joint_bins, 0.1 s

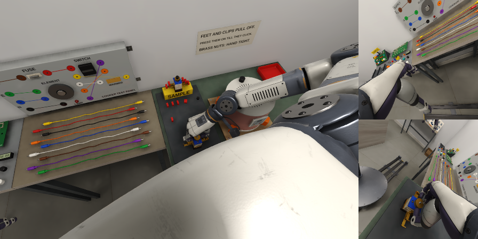R joints 31 76 -81 115 88 -23 -52, 307 -261 850, -1 0 -100, 28 96 0, 17, tips 16 24 106, 17 70 108, 6 44 74, -10 40 66, -21 39 60. L joints 45 97 -98 133 -1 -36 90, 319 380 932, 0 0 -100, -100 0 0, 96, tips 15 12 123, 21 -106 124, 4 -106 125, -13 -107 122, -28 -104 102. Torso joints 830. Base. Head -34 60. Camera 105 -37 1524, 41 -28 -87, -56 -83 0

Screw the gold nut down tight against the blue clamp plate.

132 122 131 121 141 105 96 46 128 128 128 128 128 128 128 128 128 128 128 128 128 128 128 128 128 128 128 128 128 128 255 128 128 128 128 128 128 128 128 128 128 128 128 128 128 128 128 128 128 128 128 128
